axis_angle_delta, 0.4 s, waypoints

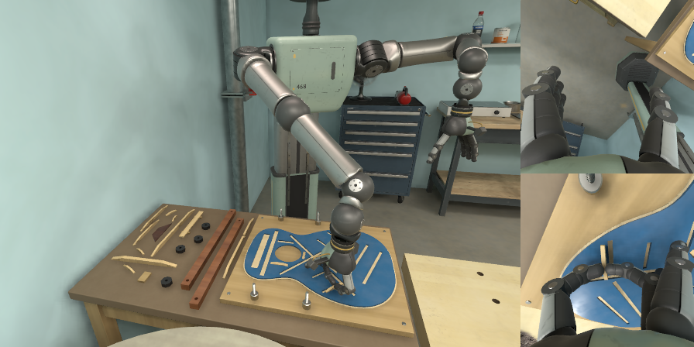R 626 -97 40, -11 -3 -99, -94 -31 11, 0, tips 0 -13 129, 23 92 138, 0 5 130, -23 83 143. L 371 416 275, -1 0 -100, 0 -100 0, 126, tips 0 76 145, 23 -74 147, 0 -74 147, -23 -74 147. Base. Camera 1226 -391 670, -90 15 -41, 17 98 -3

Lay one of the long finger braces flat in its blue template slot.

right position: -0.9 -0.4 -0.7; rotation: 1.00 -0.02 0.01 1.3; gripper: 0.1; thumb: 0.0 0.3 -0.1; index: 0.0 0.0 0.0; middle: 0.0 -0.5 -0.3; ring: 0.0 0.0 0.0
left position: 0.0 -0.1 0.0; rotation: 0.76 -0.63 -0.13 0.1
base: 0.0 0.0 0.0
